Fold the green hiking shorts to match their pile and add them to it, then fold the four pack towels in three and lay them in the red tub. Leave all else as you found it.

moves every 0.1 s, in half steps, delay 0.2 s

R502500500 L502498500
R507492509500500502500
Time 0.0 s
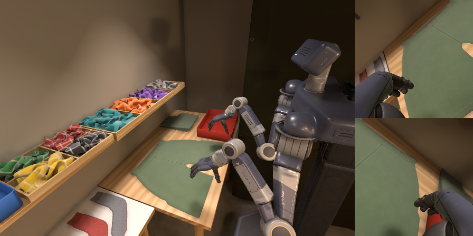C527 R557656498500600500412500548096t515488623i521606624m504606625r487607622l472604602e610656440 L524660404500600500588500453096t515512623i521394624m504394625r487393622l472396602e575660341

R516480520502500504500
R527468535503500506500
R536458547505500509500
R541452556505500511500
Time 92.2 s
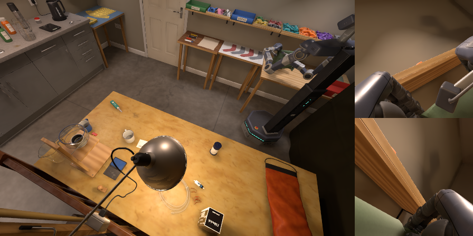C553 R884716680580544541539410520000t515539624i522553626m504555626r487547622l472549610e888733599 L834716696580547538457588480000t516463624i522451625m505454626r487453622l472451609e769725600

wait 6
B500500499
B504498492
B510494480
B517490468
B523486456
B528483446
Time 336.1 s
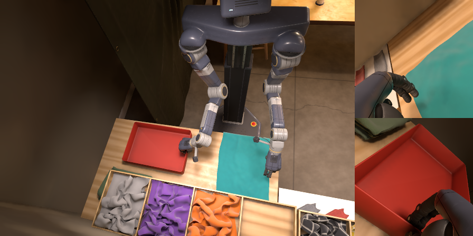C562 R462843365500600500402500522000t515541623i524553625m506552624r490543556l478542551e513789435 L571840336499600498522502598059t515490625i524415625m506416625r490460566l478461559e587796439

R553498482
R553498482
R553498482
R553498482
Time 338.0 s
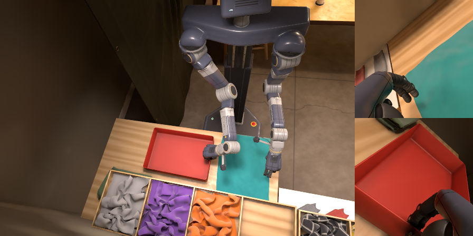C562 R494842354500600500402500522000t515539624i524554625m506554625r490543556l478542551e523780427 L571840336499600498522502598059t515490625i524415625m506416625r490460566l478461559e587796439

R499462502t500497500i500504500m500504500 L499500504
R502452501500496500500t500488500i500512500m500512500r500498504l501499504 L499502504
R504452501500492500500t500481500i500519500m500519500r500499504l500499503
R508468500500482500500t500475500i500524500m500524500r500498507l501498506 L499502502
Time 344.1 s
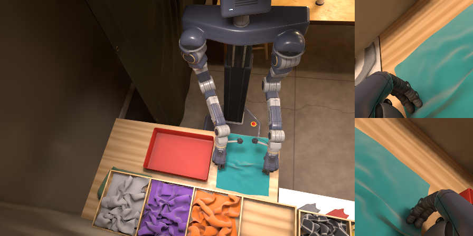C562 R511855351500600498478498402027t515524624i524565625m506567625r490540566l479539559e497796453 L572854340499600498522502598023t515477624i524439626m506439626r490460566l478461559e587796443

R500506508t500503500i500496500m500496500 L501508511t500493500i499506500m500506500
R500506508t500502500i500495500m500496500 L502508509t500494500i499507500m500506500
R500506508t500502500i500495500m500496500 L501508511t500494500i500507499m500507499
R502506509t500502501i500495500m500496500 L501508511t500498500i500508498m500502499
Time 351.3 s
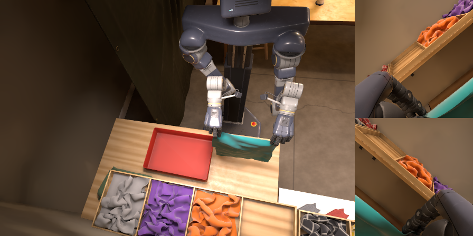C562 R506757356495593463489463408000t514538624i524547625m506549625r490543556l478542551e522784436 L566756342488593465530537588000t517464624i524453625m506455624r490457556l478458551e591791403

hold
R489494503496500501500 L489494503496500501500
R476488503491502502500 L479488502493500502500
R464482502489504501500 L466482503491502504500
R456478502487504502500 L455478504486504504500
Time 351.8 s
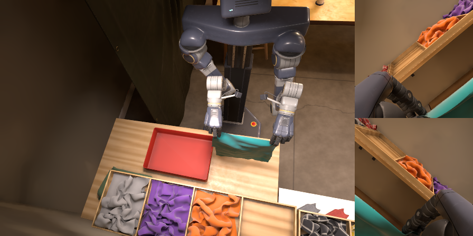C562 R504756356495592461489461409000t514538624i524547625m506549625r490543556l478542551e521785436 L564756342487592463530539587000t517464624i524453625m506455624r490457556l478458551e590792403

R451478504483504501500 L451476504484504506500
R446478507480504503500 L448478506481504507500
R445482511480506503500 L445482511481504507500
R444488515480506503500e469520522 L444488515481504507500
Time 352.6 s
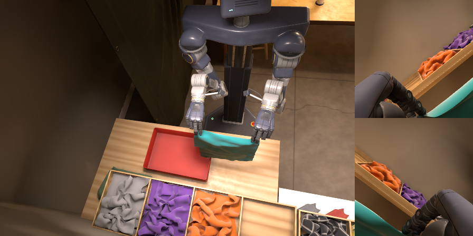C562 R482749358488581442484441421000t514538624i524547625m506549625r490543556l478542551e511790438 L542749344478581445530559575000t517464624i524453625m506455624r490457556l478458551e585794410

R444500521498506501500 L444498519498504501500
R444500521498506501500 L444500521498504501500
R444498521498506501500 L444500521
R446498522498504499500 L444498521498504501500e485492481
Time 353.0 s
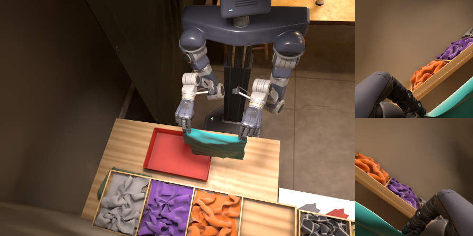C562 R469749362485579441481439423000t514538624i524547625m506549625r490543556l478542551e506791436 L529749348475579444532561573000t517464624i524453625m506455624r490457556l478458551e582793409

R446500522498504499500 L444498521498504501500e485492481
R444500519498506501500 L446500520498504501500
R444500519498506501500 L446500520498504501500
R446498522496506501500e486490471 L444498521498504501500
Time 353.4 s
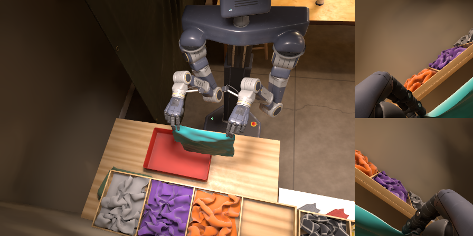C562 R456749366483578440479438425000t514538624i524547625m506549625r490543556l478542551e503791431 L516749352473578444533562571000t517464624i524453625m506455624r490457556l478458551e578792405

R444498521e485490466 L444498521498502501500
R446500522498504501500e477486464 L446500522498502501500
R447502524500504500500e471488463 L447502524
R449502527 L450504529500502500500
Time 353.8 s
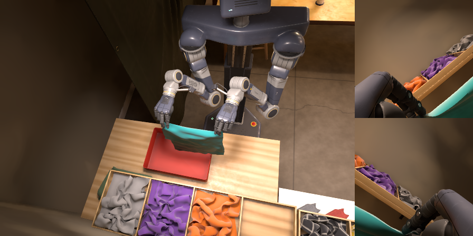C562 R443749370480577439476436427000t514538624i524547625m506549625r490543556l478542551e499789424 L503749356472577443534564569000t517464624i524453625m506455624r490457556l478458551e572789402

R451504532502500501500 L451504532
R455508535 L453506534502500499500
R456510537 L456510537
R457512540502500499500 L459512540
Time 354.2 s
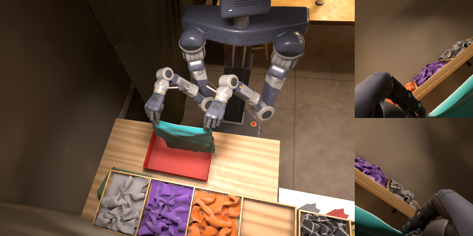C562 R432750376480577440475437427000t514538624i524547625m506549625r490543556l478542551e490787417 L492750362471577443535564569000t517464624i524453625m506455624r490457556l478458551e565786400

R461516541e464492487 L461516541
R466522538502500499500e472496496 L468522539502500499500
R480530532507500498500e485504508 L482530532507500496500
R493536525511500497500e497512518 L493538525512502495500
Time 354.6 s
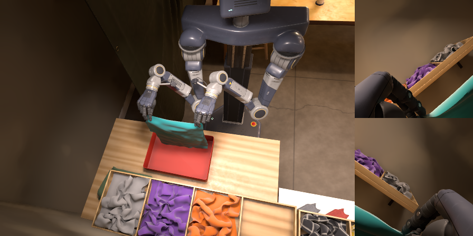C562 R422754384480578441475438426000t514538624i524547625m506549625r490543556l478542551e482785415 L482754371472578444535563570000t517464624i524453625m506455624r490457556l478458551e559785402

R501542517514502496500e508514523 L501544517514500494500
R505544512516502496500 L505544512512500493500
R504536507513500498500 L504536507510500495500
R503526505507500498500 L503526505507500496500
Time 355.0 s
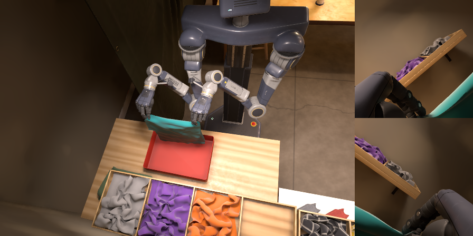C562 R420763389483584448473445421000t514538624i524547625m506549625r490543556l478542551e483788420 L480763376476584451537555575000t517464624i524453625m506455624r490457556l478458551e560786405

R503514503502500499500 L503514503
R503502503502500499500
hold
R504498501
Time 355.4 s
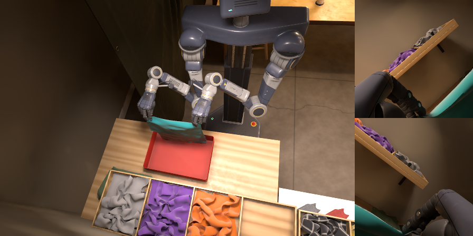C562 R420768390484587453472450418000t514538624i524547625m506549625r490543556l478542551e484790423 L480768376478586455539550577000t517464624i524453625m506455624r490457556l478458551e561787405

hold
hold
hold
R504496501
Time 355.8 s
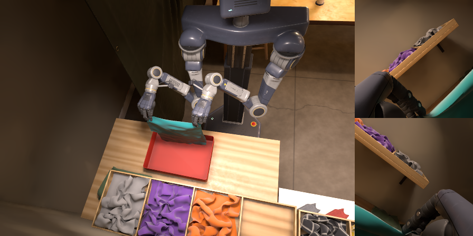C562 R420768390484587453472450418000t514538624i524547625m506549625r490543556l478542551e484790423 L480768376478586455539550577000t517464624i524453625m506455624r490457556l478458551e561787405

R506496502 L503498503
hold
L504498501
L504498501
hold
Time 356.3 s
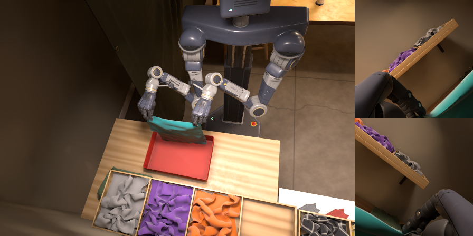C562 R420768390484587453472450418000t514538624i524547625m506549625r490543556l478542551e484790423 L481768377478586455539550577000t517464624i524453625m506455624r490457556l478458551e561787405

hold
hold
hold
hold
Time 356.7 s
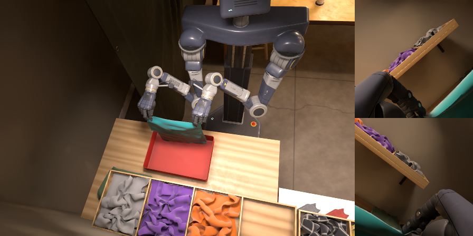C562 R420768390484587453472450418000t514538624i524547625m506549625r490543556l478542551e484790423 L481768376478586455539550577000t517464624i524453625m506455624r490457556l478458551e561787405

R502508494502500499500 L501508496504500499500
R500518487507500498500 L500520487507500498500
R498528479509500496500 L498530479510500495500
R496534472511500497500 L496536472512500495500
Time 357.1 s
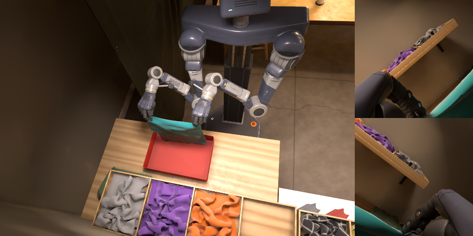C562 R420770389485588455472452417000t514538624i524547625m506549625r490543556l478542551e485790423 L480769376478588457539548578000t517464624i524453625m506455624r490457556l478458551e562787405

R494538465511500497500 L494538465510500495500
R493540460509500498500 L493540460507500496500
R493540458507500498500e515500500 L493538458507500498500
R493538458507500498500e512496493 L493538458507500498500
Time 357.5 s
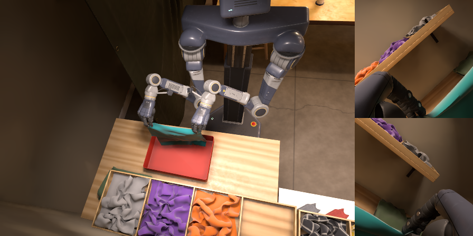C562 R419778382487592462471460413000t514538624i524547625m506549625r490543556l478542551e488791425 L479778369482592464541540582000t517464624i524453625m506455624r490457556l478458551e563788405

R493536458507500498500 L492536456507500498500
R492536456507500498500 L492536456507500496500
R492536456507500498500 L491538458507500496500
R491536458506500500500 L493538458507500498500
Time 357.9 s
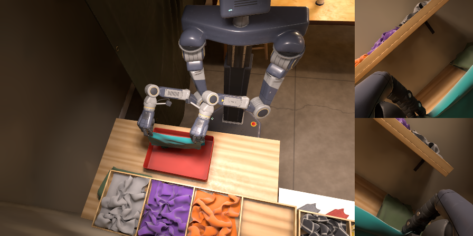C562 R417787372490594467470466411000t514538624i524547625m506549625r490543556l478542551e489790423 L477787359485594469542534584000t517464624i524453625m506455624r490457556l478458551e564787403

R493538460506502500500 L493538458504500499500
R493538458506502500500 L493538458504500499500
R493538458504500499500 L493538458505500497500
R493540460505500497500 L493540460505500497500
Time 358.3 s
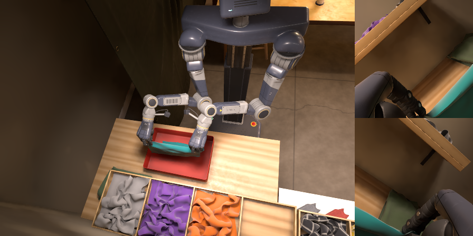C562 R414796363491596473469471409000t514538624i524547625m506549625r490543556l478542551e489789421 L474796349487596474543529586000t517464624i524453625m506455624r490457556l478458551e563786401

R493540460505500497500 L493540460504500499500
R493538460504500499500 L493540460504500499500
R494536465504500499500e498488479 L494538463505500497500
R495532467504500499500 L495534467
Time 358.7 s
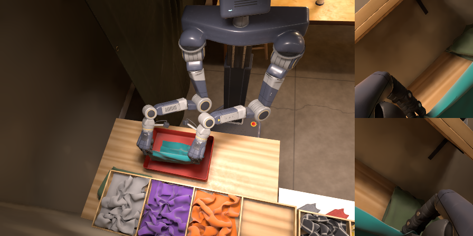C562 R412806353493597477469476408000t514538624i524547625m506549625r490543556l478542551e488787417 L472806340489597478543524587000t517464624i524453625m506455624r490457556l478458551e562784398

R497526474504500501500 L497526474502500499500
R499518483 L499518483
R500508492500502500500 L502508494
L502500501
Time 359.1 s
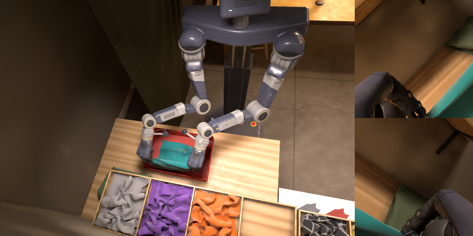C562 R411813346493598480469479407000t514538624i524547625m506549625r490543556l478542551e487785414 L471813333491598481544521588000t517464624i524453625m506455624r490457556l478458551e560782395

hold
hold
hold
hold
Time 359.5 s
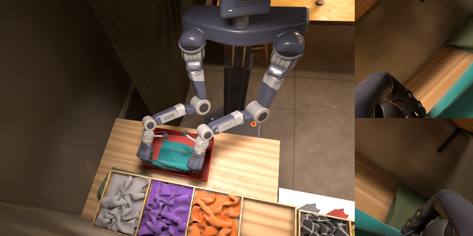C562 R411814345493598480468479407000t514538624i524547625m506549625r490543556l478542551e487785414 L471814332491598481544521587000t517464624i524453625m506455624r490457556l478458551e560782395

hold
hold
R503498505 L503500503e502496492
R505502512502500501500 L505504512502500501500
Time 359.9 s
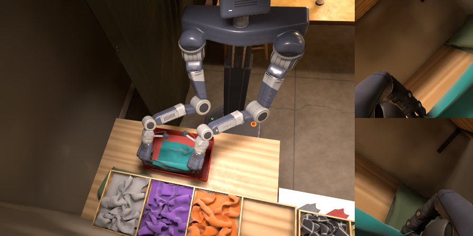C562 R411814345493598480468479407000t514538624i524547625m506549625r490543556l478542551e487785414 L471814332491598481544521587000t517464624i524453625m506455624r490457556l478458551e560782395

R507508521 L508508521502500499500
R509516534502500499500 L509514534502502499500
R511520541502500499500 L511520541502500499500
R512526545504500499500 L512526545505500497500
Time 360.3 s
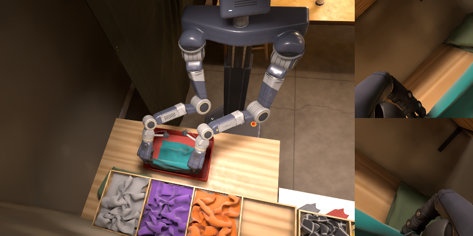C562 R411815349493598481468480407000t514538624i524547625m506549625r490543556l478542551e488787417 L471815335491598482544520588000t517464624i524453625m506455624r490457556l478458551e561783396

R514530546505500497500 L513532548
R512534545505500497500 L512534545504500499500
R512536543505498497500e509514532 L511538543505500497500
R511540541504500499500e509512532 L509540540505500497500
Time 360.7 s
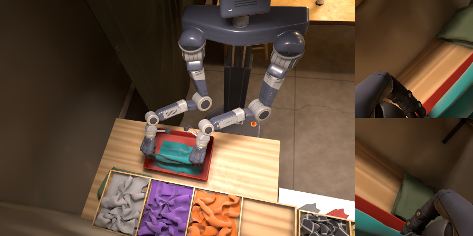C562 R413822359495599484468483407000t514538624i524547625m506549625r490543556l478542551e490791426 L474822345492599485544517588000t517464624i524453625m506455624r490457556l478458551e565787402

R510544536504500499500 L510544536505500497500
R509544534505500497500 L511544534
R509546534505500497500 L511546534502500499500
R509546532504500499500 L509546534505500497500
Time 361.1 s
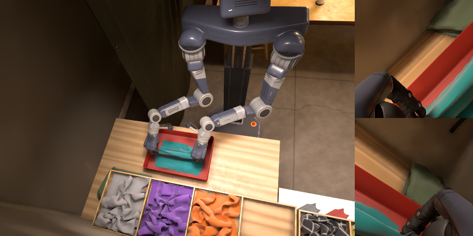C562 R415832367496599488468487406000t514538624i524547625m506549625r490543556l478542551e491794434 L475831354494599489545513589000t517463624i524453625m506455624r490457556l478458551e567789406

R511546534504500499500 L509546532505500497500
R510542536504500499500 L511542534504500499500
R512540539504500499500 L512542539504500499500
R510536538504500499500 L510536538504500499500
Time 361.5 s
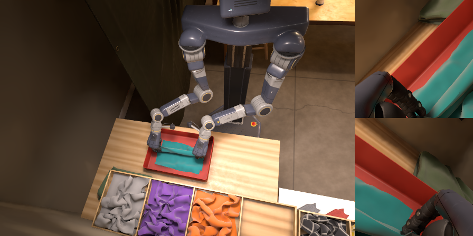C562 R417842375497600491468491406000t514538624i524547625m506549625r490543556l478542551e491796443 L477842361496600492545509589000t517463624i524453625m506455624r490457556l478458551e569791409

R508530536502500499500 L510532536503500497500
R508524529502500499500 L508524529502500499500
R508518523502500499500 L506516523502500499500
R507510512 L505510512
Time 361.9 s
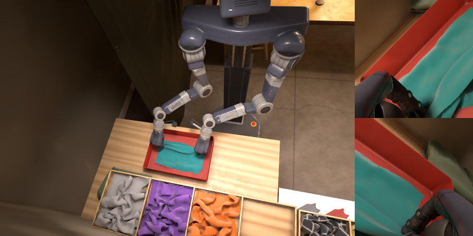C562 R419850383498600494468494405000t514538624i524547625m506549625r490543556l478542551e490797452 L479850369498600494545506589000t517463624i524453625m506455625r490457556l478458551e570792412

R503502505 L505506506
hold
hold
hold
